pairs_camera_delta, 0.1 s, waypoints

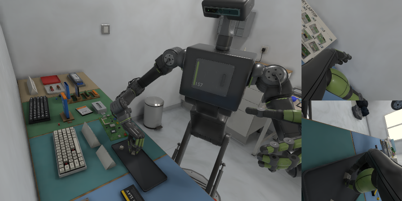R -78 237 861, -16 98 7, 96 18 -23, 3, tips 14 33 125, 16 58 126, 7 44 75, -10 40 66, -22 39 60. L 213 56 361, -97 -2 24, 21 -56 80, 96, tips 15 12 123, 21 -106 124, 4 -106 125, -13 -107 122, -28 -104 102. Base. Camera 633, 8 -88 -46

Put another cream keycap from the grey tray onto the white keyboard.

R: position x=-1 y=-11 z=-5 rotation rx=-0.1 ry=-0.2 rz=+0.0 grip=-3 thumb thumb_x=+1 thumb_y=+9 thumb_z=-3 index index_x=+1 index_y=-8 index_z=-3 middle middle_x=+0 middle_y=+0 middle_z=-4 ring ring_x=+0 ring_y=+0 ring_z=-4 little little_x=+1 little_y=+0 little_z=-3 | L: position x=+0 y=+0 z=+0 rotation rx=-0.1 ry=+0.0 rz=+0.1 | base forward=+0 left=+0 turn_left=+0.0
